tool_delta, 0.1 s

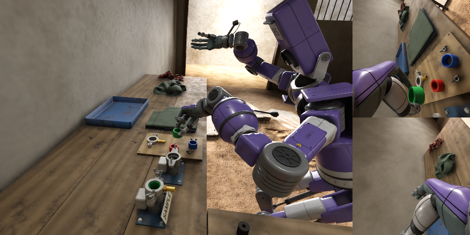R 107 67 1109, -98 -15 -12, -17 39 91, 96, tips 15 -12 123, 21 106 124, 4 106 125, -13 107 122. L 20 387 699, -60 78 -15, 25 0 -97, 21, tips 15 -21 125, 15 -71 126, 6 -45 63, -10 -42 56. Base. Camera 520, 1 43 90, 100 -3 0

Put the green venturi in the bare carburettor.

R500500500500500500500 L467553499489500487484t501487498i502512498m500500500r500500500
